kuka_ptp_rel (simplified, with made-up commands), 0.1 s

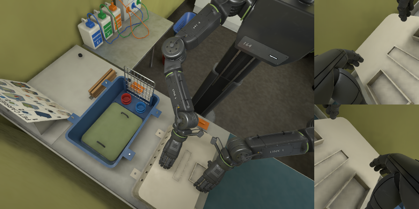R joints 58 25 -75 71 34 -52 49, 645 -103 204, 4 1 -100, 99 14 4, 81, tips 13 -19 98, 17 98 99, 3 99 100, -11 99 97, -23 96 79. L joints 75 18 -103 68 44 -46 68, 645 50 213, 3 0 -100, -99 14 -3, 81, tips 13 20 98, 18 -98 99, 4 -99 100, -10 -99 97, -24 -96 80. Torso joints 925. Base. Camera 813 -179 903, -44 -13 -89, -51 85 12

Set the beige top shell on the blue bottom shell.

R: PTP_REL {A1 0.01, A2 -0.02, A3 0.00, A4 -0.06, A5 0.02, A6 0.02, A7 -0.03}
L: PTP_REL {A1 -0.03, A2 -0.02, A3 0.05, A4 -0.07, A5 0.01, A6 0.01, A7 -0.06}
